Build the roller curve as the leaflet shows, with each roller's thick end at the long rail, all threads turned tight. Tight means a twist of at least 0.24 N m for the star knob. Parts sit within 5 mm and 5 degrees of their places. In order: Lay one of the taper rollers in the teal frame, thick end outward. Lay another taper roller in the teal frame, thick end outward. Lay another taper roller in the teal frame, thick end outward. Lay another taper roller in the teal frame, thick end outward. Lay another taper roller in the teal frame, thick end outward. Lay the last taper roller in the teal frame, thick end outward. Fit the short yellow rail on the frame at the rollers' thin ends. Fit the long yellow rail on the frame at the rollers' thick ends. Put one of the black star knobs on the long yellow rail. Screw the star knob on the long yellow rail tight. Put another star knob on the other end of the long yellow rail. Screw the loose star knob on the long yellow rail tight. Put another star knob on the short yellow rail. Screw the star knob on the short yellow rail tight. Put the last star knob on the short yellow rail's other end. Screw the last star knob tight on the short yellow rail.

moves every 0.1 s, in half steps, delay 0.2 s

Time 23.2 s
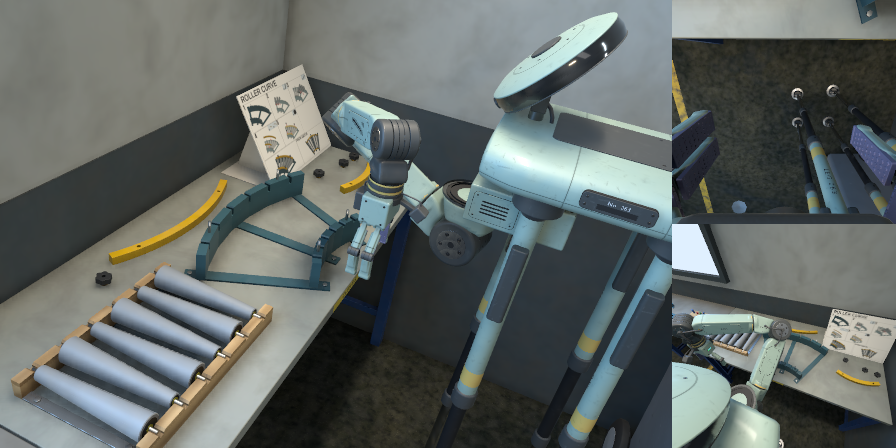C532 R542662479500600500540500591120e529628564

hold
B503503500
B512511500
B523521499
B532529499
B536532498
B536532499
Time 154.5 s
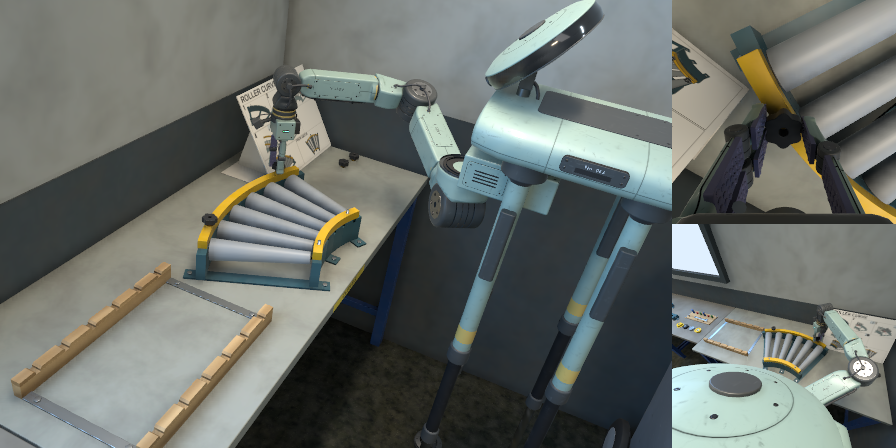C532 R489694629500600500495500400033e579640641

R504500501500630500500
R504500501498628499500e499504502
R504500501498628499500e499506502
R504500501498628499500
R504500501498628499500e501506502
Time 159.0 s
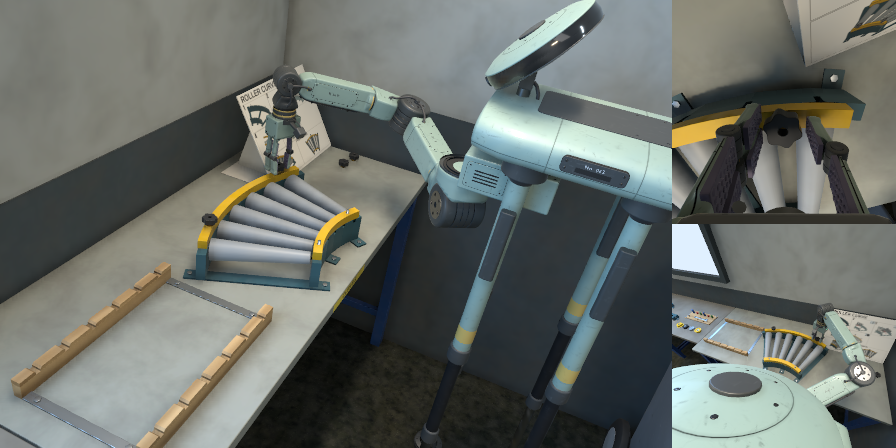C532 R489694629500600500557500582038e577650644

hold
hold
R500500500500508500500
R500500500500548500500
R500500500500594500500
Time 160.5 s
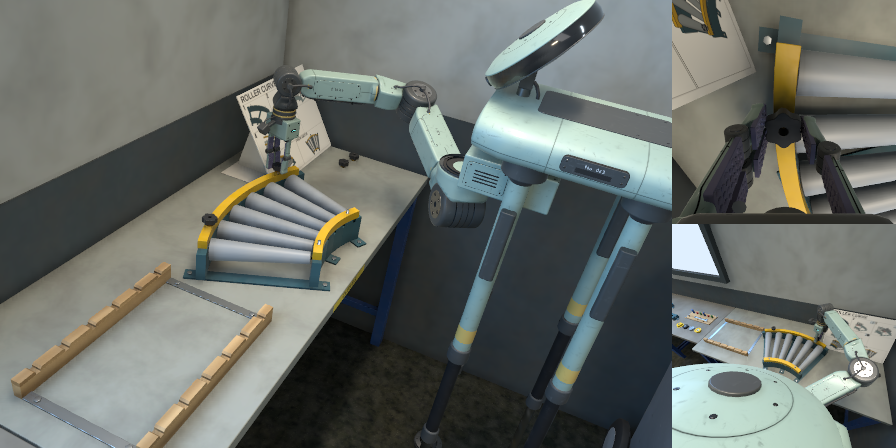C532 R489694629499600500547500412033e579639641

R503500503501626498500e499504502
R504500501499628498500
R504500501500628500500e502500501
R504500501498626499500
R504500501498624499500e499510504
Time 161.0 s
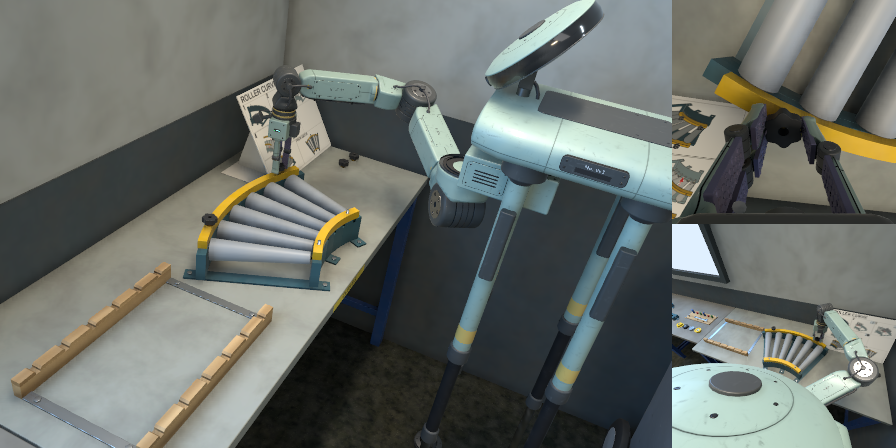C532 R489694629499600500452500412033e579639640

R504500501498626499500e501504502
R504500499498624499500e502498501
R504500499498624499500e501506502
R504500499500624500500
R502500499500624500500
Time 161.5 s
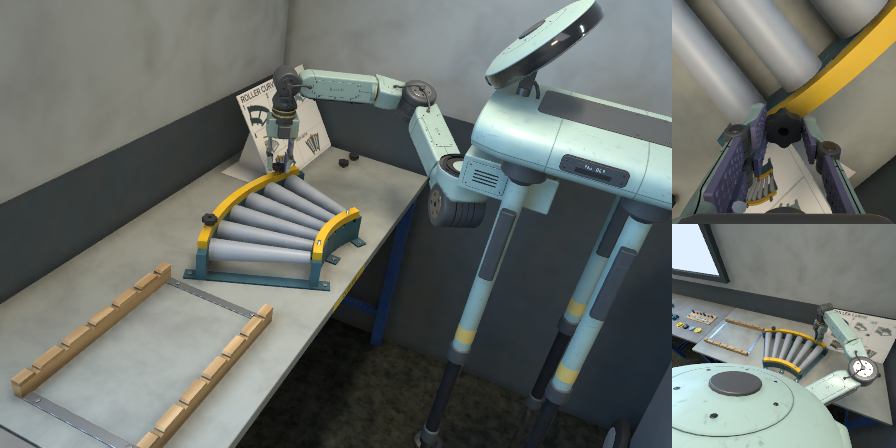C532 R489694629500600500400500503033e579639641

R502500499500626500500
R502500499500618500510
R502500499500574500500e504486495
hold
R500500500
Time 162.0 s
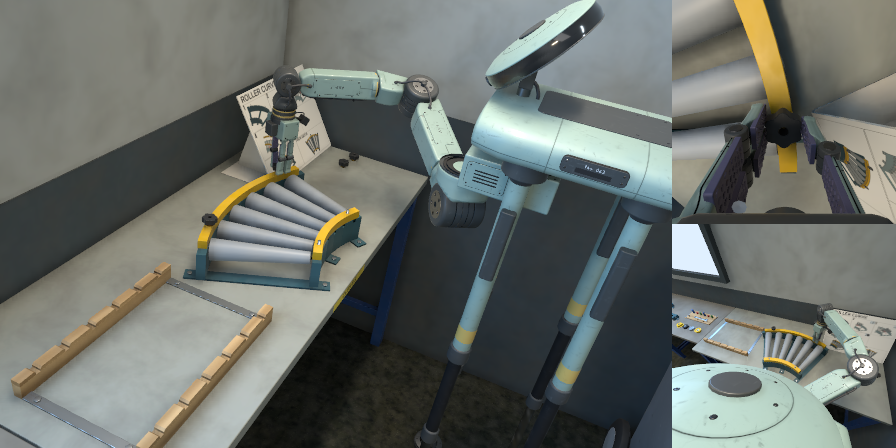C532 R489694629501600500452500588038e579633638

R499500502500500500500
hold
R500500500
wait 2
R500500500500450500500
R500500500500400500500
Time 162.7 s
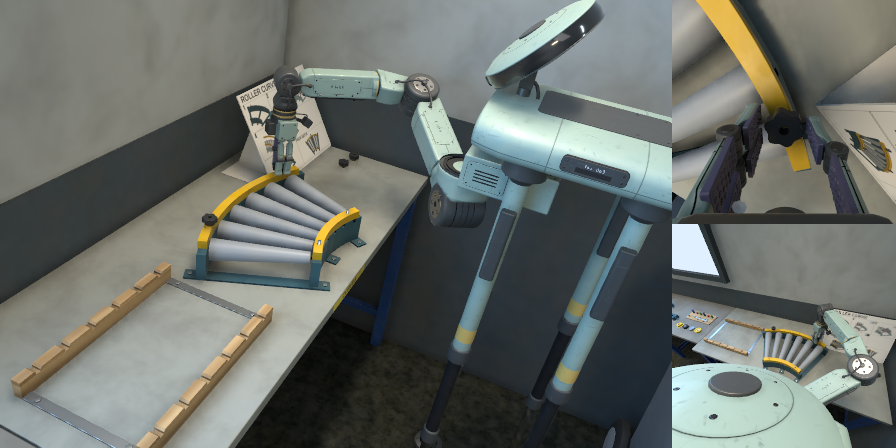C532 R490694629500600500455500589044e579634639

R500500500500376500500
R500500500500376500500
R500500500500374500500
R500500500500372500500
R501500498500372500500
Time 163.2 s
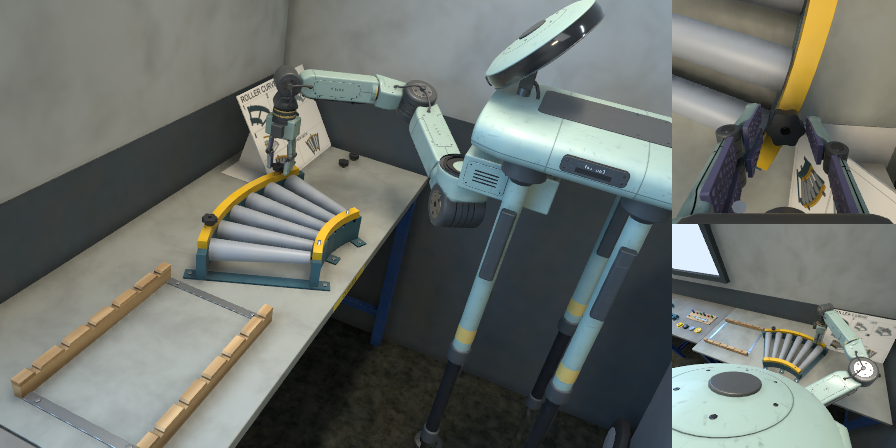C532 R490694629500600500400500503044e579641641

R498500499500370500500
R500502500500374500500
R500502500500372500500
R500500500500372500500e494530507
R498500499500372500500
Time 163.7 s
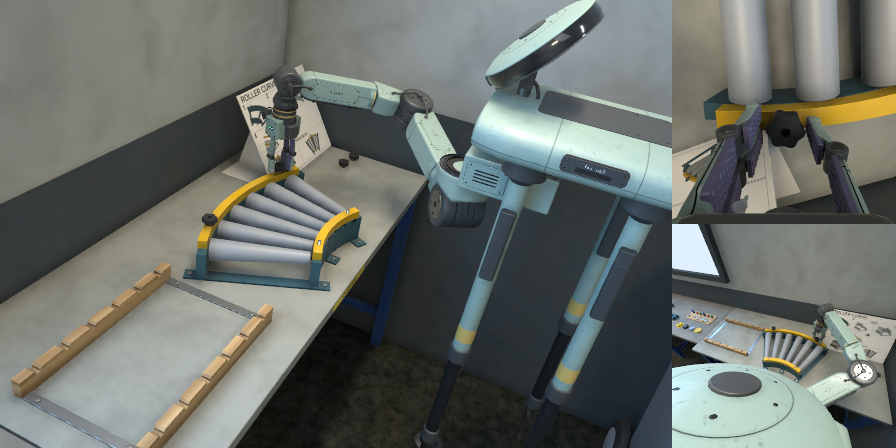C532 R490694629500600500445500416044e578647643

R500500500500370500500e500502500
R500500500500370500500
R502498501502374501500
R500502500500374500500e498506501
R500502500500374500500e505484497
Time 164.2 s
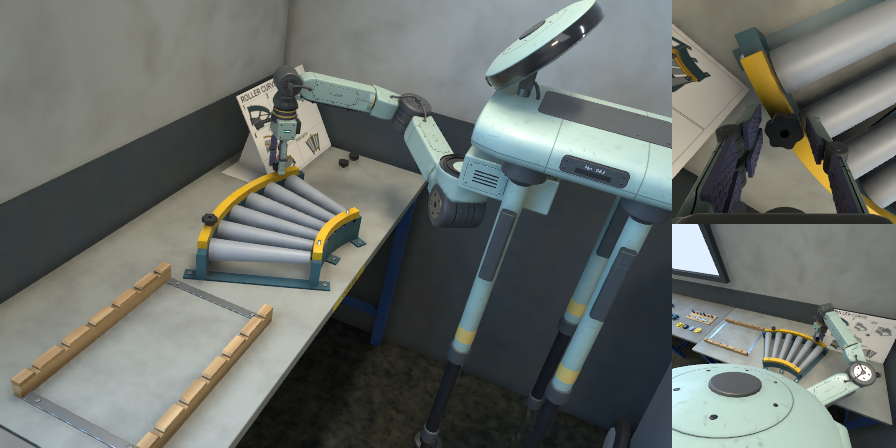C532 R489694629500600500562500421044e577651644

R500498500500374500500
R500498500500374500500
R500500500500372500500e496506501
R500502500500374500500e502492499
R500500500500374500500
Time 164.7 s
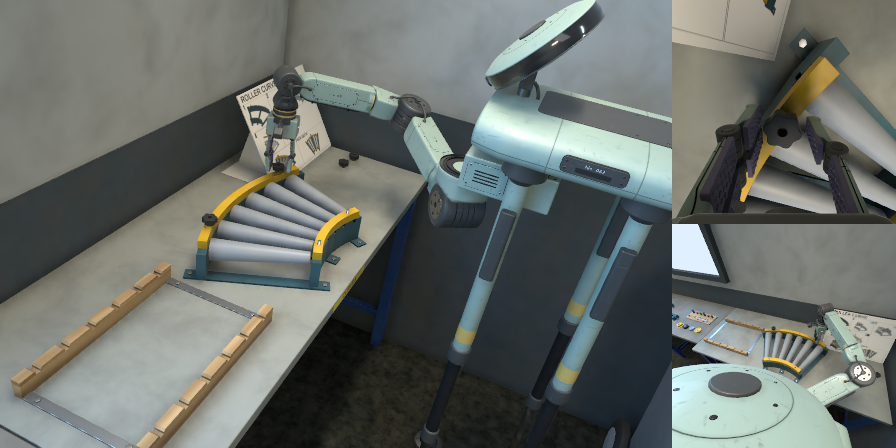C532 R489694629500600500598500520044e577650644

R500500500500372500500
R500500500500382500480e502492499
R500500500500420500500
R500498500500468500500
R500502500500494500500
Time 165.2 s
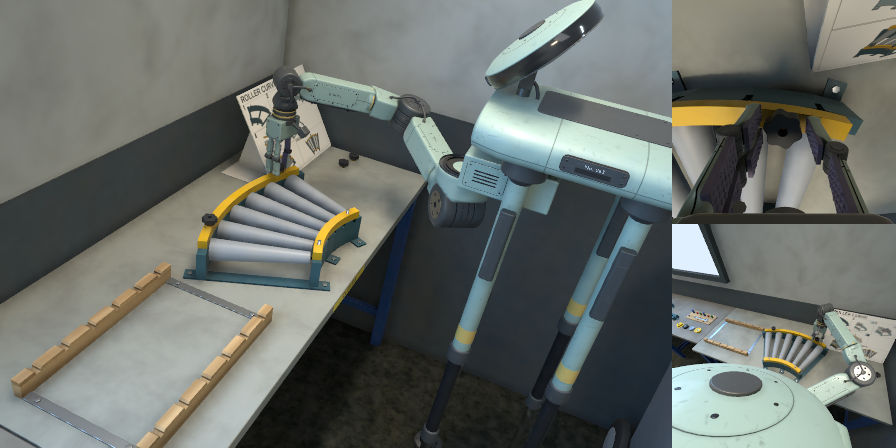C532 R490694629500600500546500589039e577649643

hold
hold
R500502500500510500500
R500502500500550500500
R500502500500596500500e504476495
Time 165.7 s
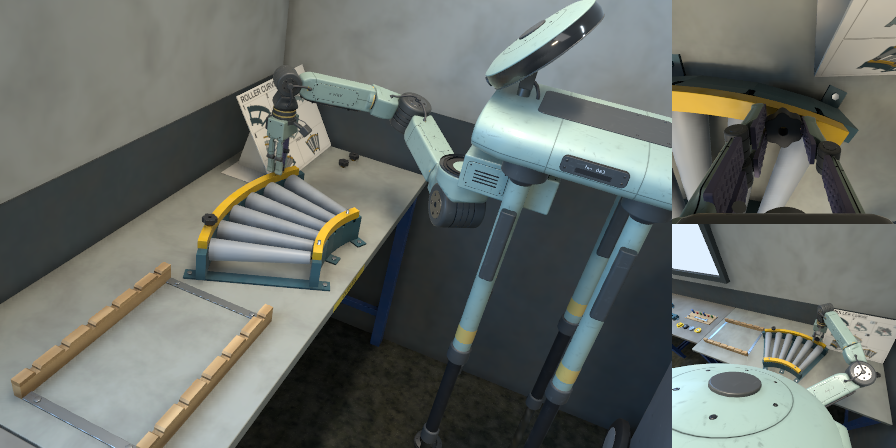C532 R489694629500600500549500587034e577649643

R500502500500622500500
R499502502500628500500
R499502502500628500500
R501502502500628500500
R501502502500628500500
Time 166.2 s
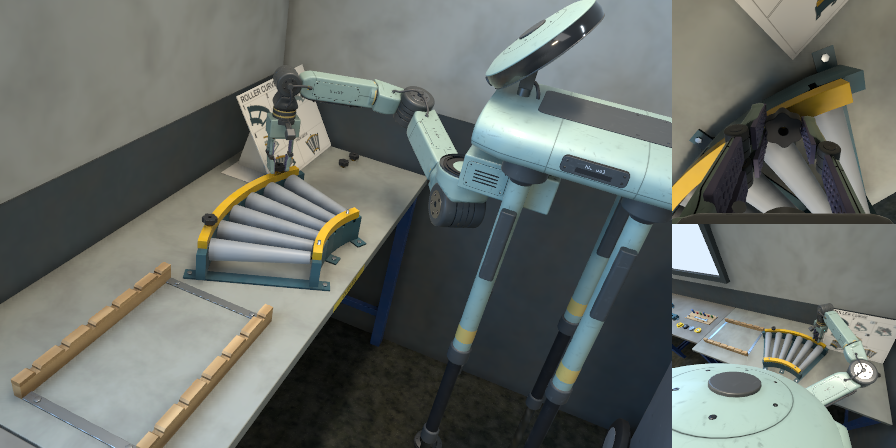C532 R489694629500600500599500512033e578643642

R501502502500628500500e501488496
R501502502500628500500
R501502502500626500500e499506502
R503502503501628498500e499506502
R503502503498628499500
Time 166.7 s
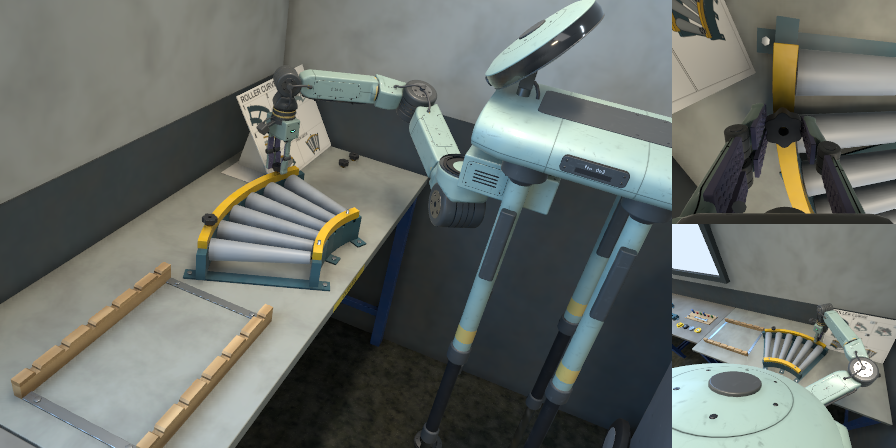C532 R489694629499600500544500410033e579639641

R503502503500628500500e502500501
R504502501499626498500
R504502501499630498500e499504502
R504502501498628499500e499504502
R504502501498630499500
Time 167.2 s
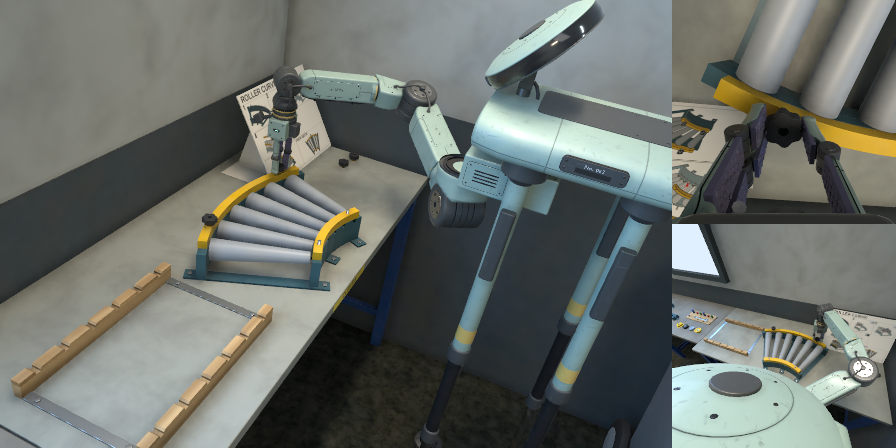C532 R489694629499600501448500415033e579639641

R504502501498628499500e501506502
R504502499498626499500e501510504
R504502499498628499500e501504502
R504502499498628499500e502502501
R502502499500630500500
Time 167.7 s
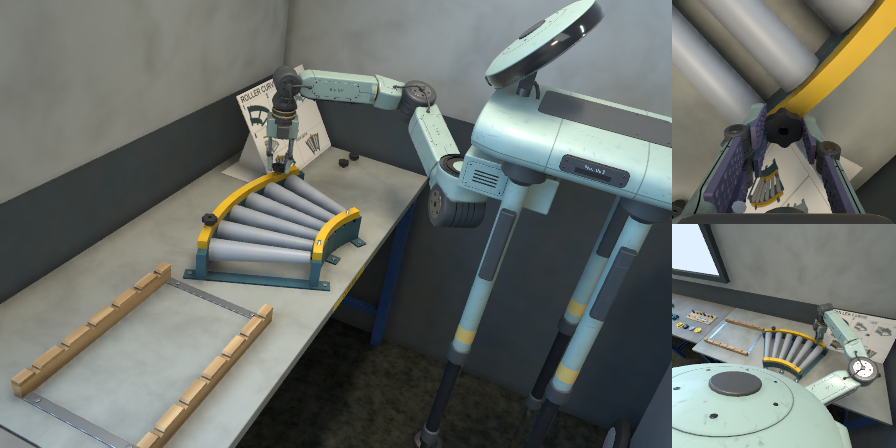C532 R489694629500600500402500521033e579639641

R502502499500630500500e504484495
R502502499500620500510
R502500499500576500500
R502500499500532500500
hold
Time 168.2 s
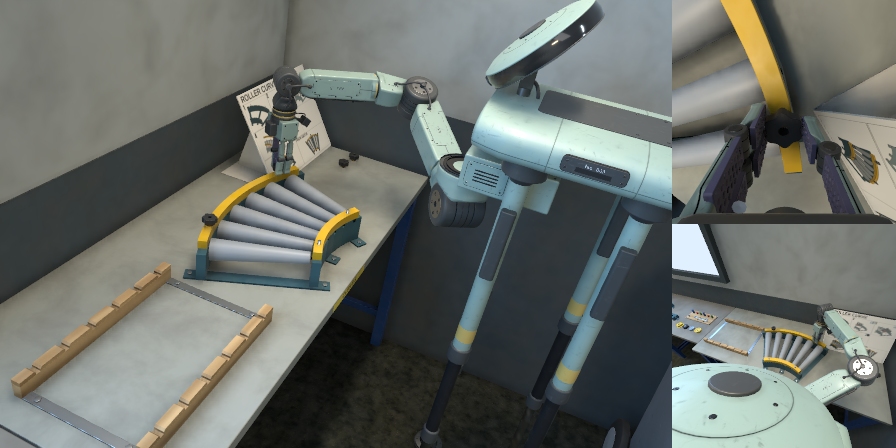C532 R490694629500600500455500589039e579635639

hold
R498500499500500500500
hold
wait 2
R500500500500450500500
R500500500500400500500
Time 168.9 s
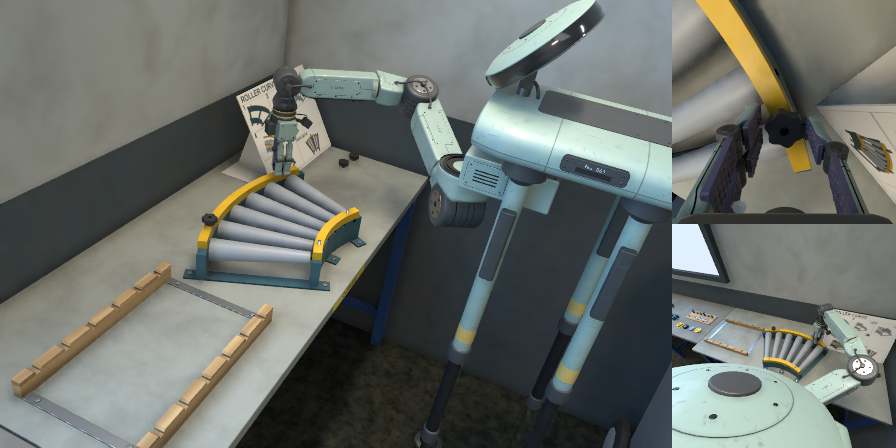C532 R489694629500600500457500590044e579635639

R500502500500374500500
R499500502500372500500
R500500500500374500500
R500500500500374500500
R500500500500372500500e495534509
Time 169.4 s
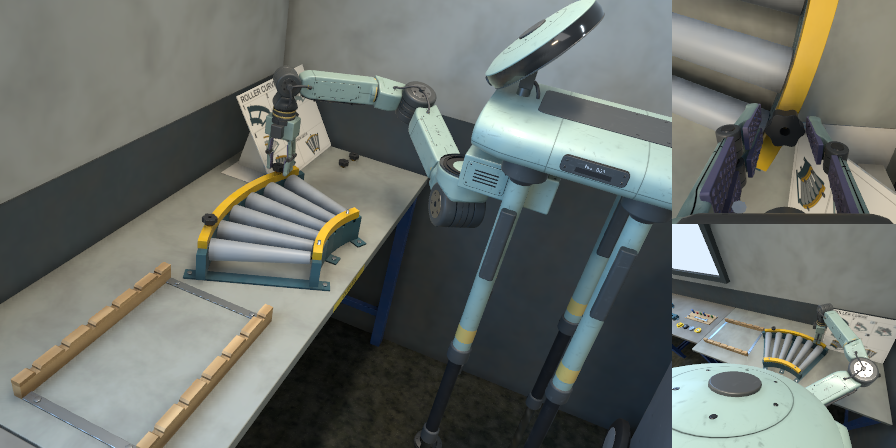C532 R489694629500600500401500513044e578642642

R500500500500370500500
R500502500500372500500
R500500500500372500500
R500500500500374500500
R500500500500372500500e496506501
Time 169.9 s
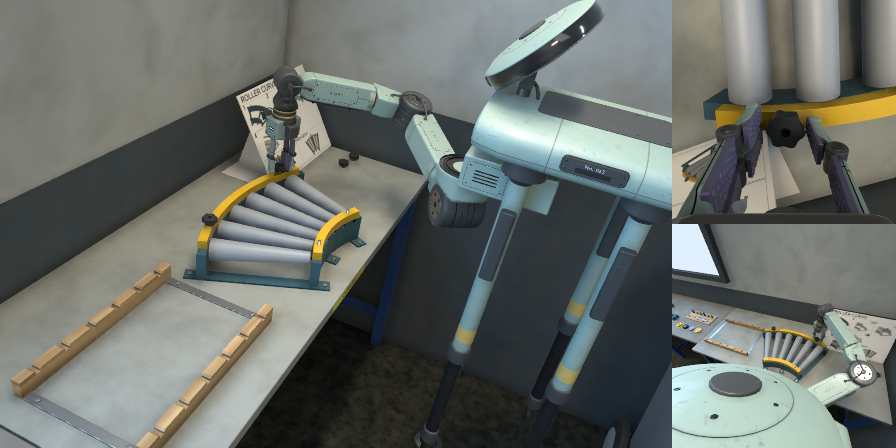C532 R489694629500600500445500416044e577649643

R500500500500372500500e502492499
R500500500500374500500
R500500500500372500500
R500500500500372500500e500500500
R500500500500374500500e502492499
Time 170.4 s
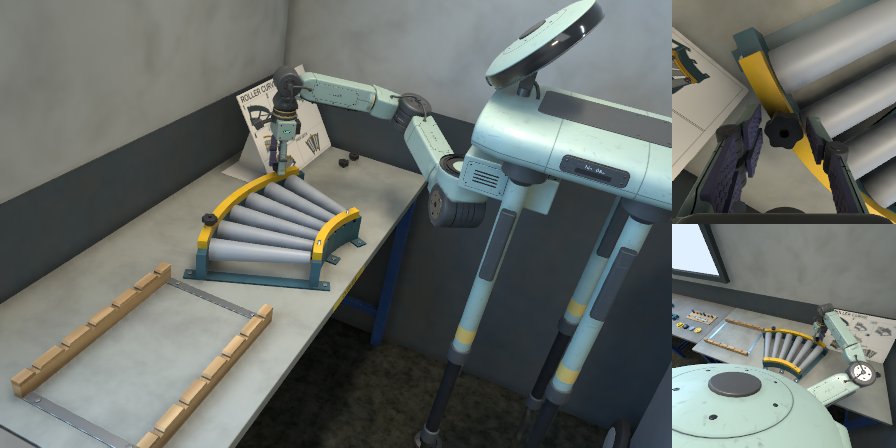C532 R489694629500600500562500421044e577651644

R502500501500374500500
R500502500500374500500
R498502499500372500500e502494499
R500498500500370500500
R502498501500372500500
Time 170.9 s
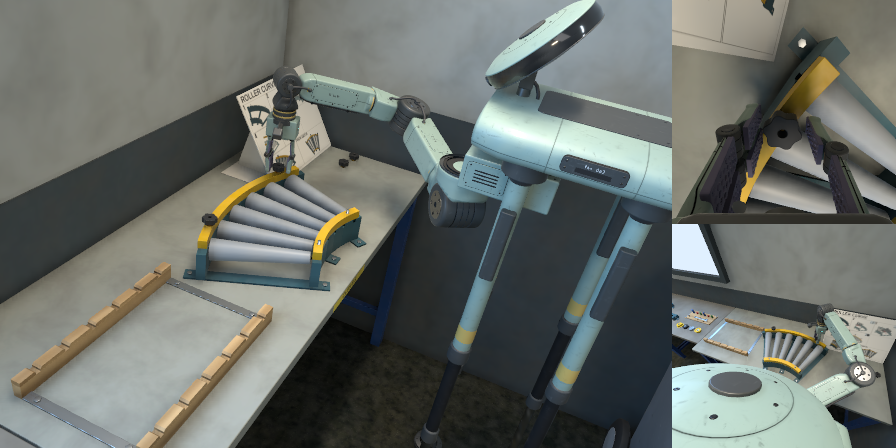C532 R489695629500600500598500520044e577651644

R500500500500372500500e500498500
R500502500500380500480e505484497
R500498500500422500500
hold
hold
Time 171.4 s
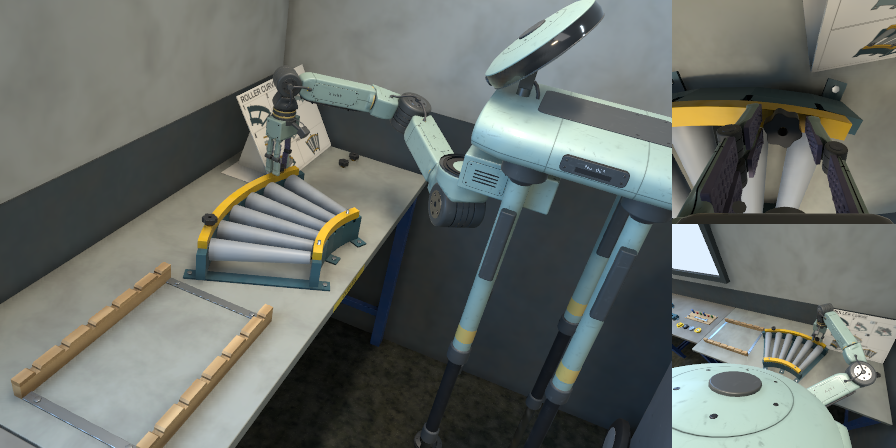C532 R490694629500600500546500589037e577649643

hold
hold
R500500500500508500500
R500500500500550500500
R499500502500596500500
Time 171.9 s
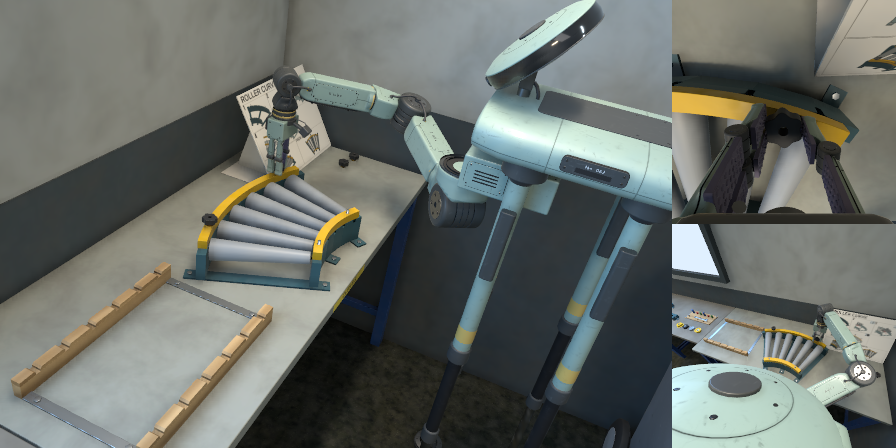C532 R489694629500600500546500589033e577649643

R499500502500622500500
R499500502500626500500
R499500502500626500500
R501500502500628500500
R501500502500628500500
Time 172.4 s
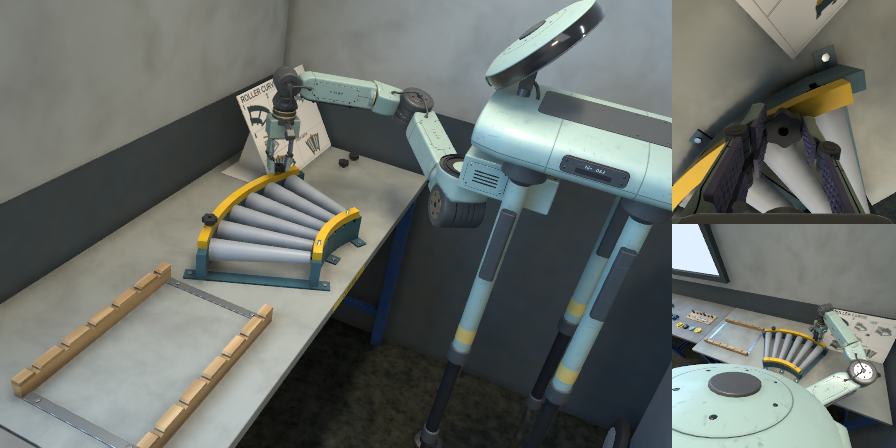C532 R489694629500600499600500501033e578644642

R501500502501630498500
R501500502501628498500e501494498
R503500503501628498500
R503500503501630498500e499504502
R503500503501630498500e500500500
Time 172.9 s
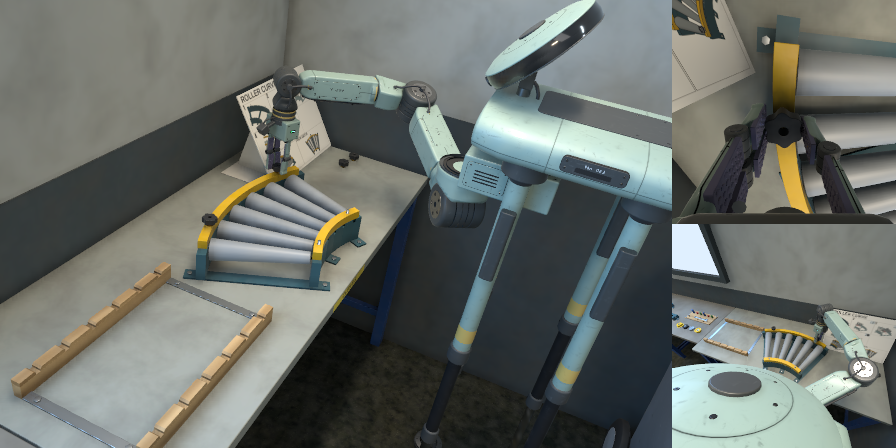C532 R489694629499600500555500416033e579640641

R503500503501628498500
R504500501499628498500e500502500
R506500502498628499500
R506500502498630499500e501506502
R504500501498630499500e501504502
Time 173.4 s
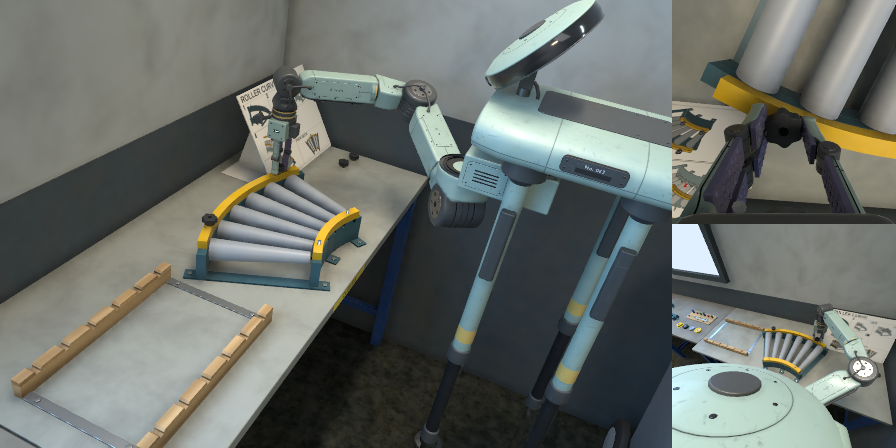C532 R489695629499600501439500421033e579639641

R504500499498628499500
R504500499498626499500e501504502
R504500499498630499500
R504500499498628499500e499506502
R502500499498628499500e501506502
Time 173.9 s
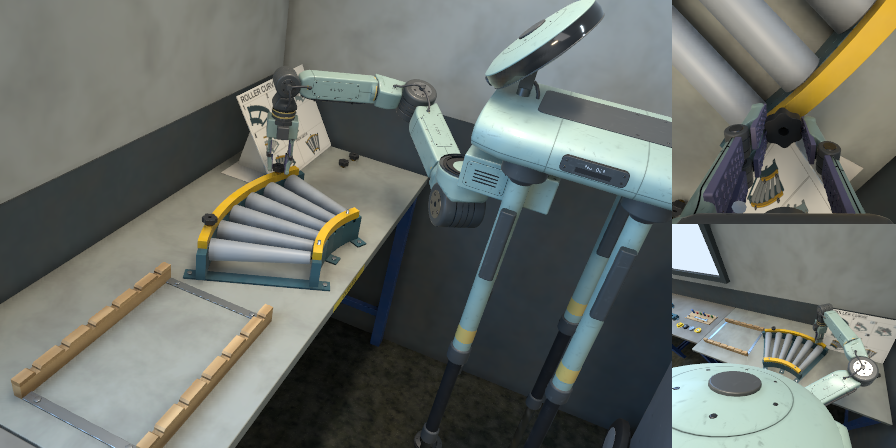C532 R489695629500600501402500522033e579639641

R502500499500626500500
R502500499499618502510
R502500499499578502500
R501500498500534500500
hold
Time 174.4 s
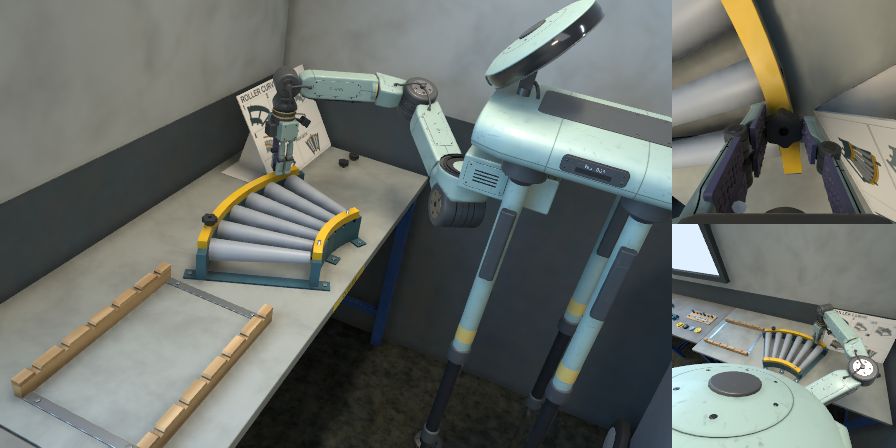C532 R490695629500600500456500590043e579636640

hold
hold
R500498500500450500500e500520508
R500500500500400500500
R499502502500376500500
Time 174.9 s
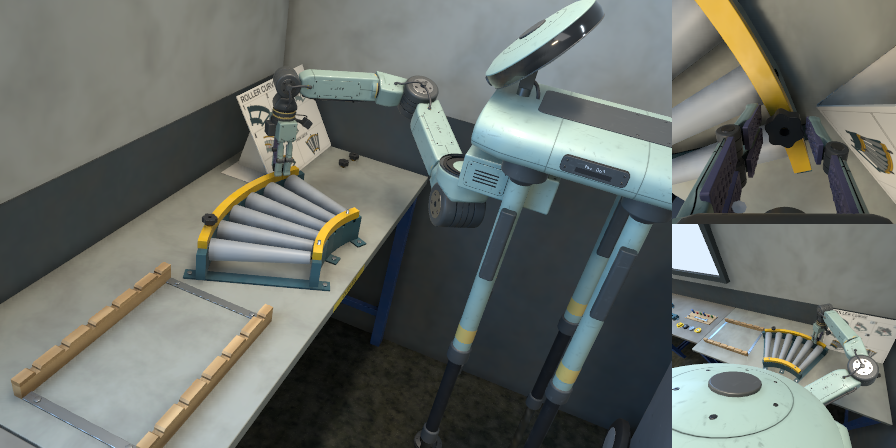C532 R489694629500600500447500585044e579637640

R499500502500372500500
R500500500500376500500
R500500500500374500500
R501500498500374500500
R500500500500372500500
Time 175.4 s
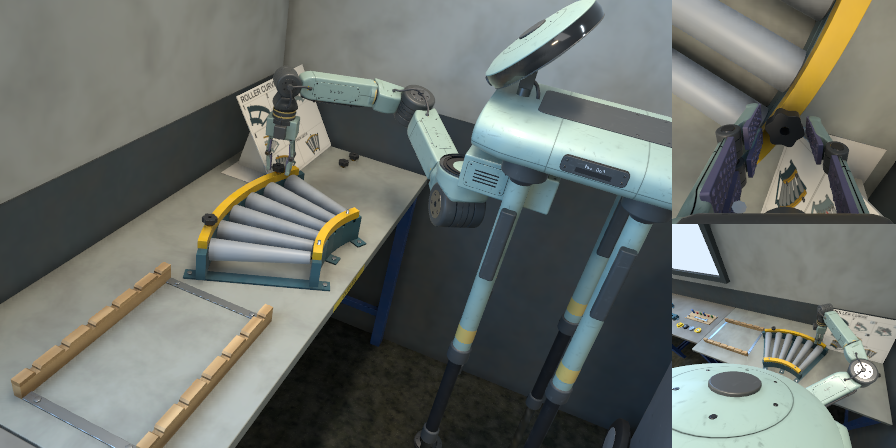C532 R489695629500600500402500480044e578644642

R500500500500376500500
R500500500500376500500
R500500500500374500500
R500500500500372500500e500502500
R500500500500374500500
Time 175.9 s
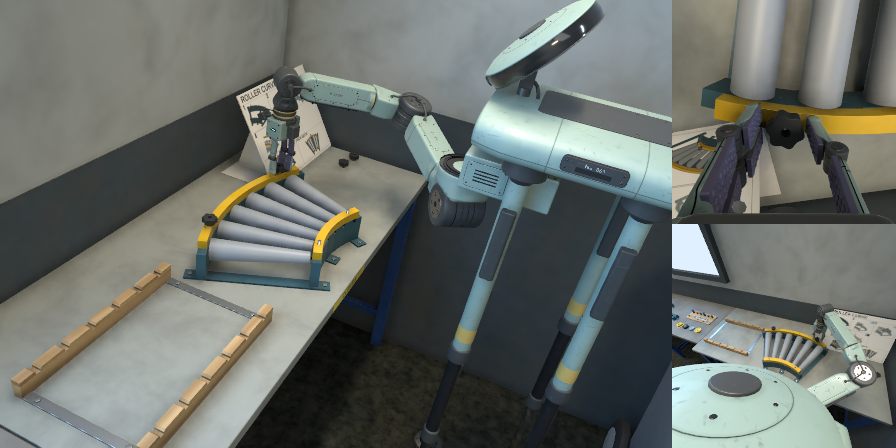C532 R489694629500600500474500404044e577650644

R500500500500376500500
R500500500500376500500e498510501
R500502500500376500500e502490499
R500500500500374500500
R500500500500374500500
